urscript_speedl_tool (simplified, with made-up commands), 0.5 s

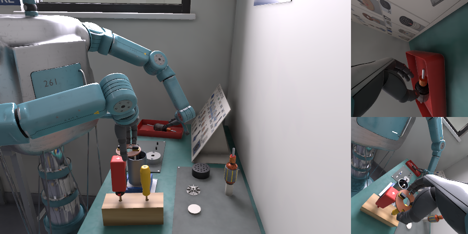R -129 352 620, 0 100 1, 5 -1 100, 65, tips 15 7 124, 24 87 126, 7 88 125. L -28 564 1269, -72 58 37, -46 -1 -89, 36, tips 15 -22 124, 24 -72 126, 6 -73 125. Base. Camera 619, 1 38 93, 100 -1 0

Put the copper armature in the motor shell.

right: speedl(in_tool([0.000, 0.000, 0.000, 0.00, 0.00, 0.00]), a=5)
right: rq_move(121)
right: set_thumb([0.000, 0.000, 0.000])
right: set_index([0.000, 0.000, 0.000])
right: set_middle([0.000, 0.000, 0.000])
left: speedl(in_tool([-0.089, 0.042, -0.122, 0.05, 0.47, 0.07]), a=5)
left: rq_move(159)
left: set_thumb([0.000, 0.000, 0.000])
left: set_index([0.000, 0.000, 0.000])
left: set_middle([0.000, 0.000, 0.000])
set_base([0.000, 0.000, 0.000])
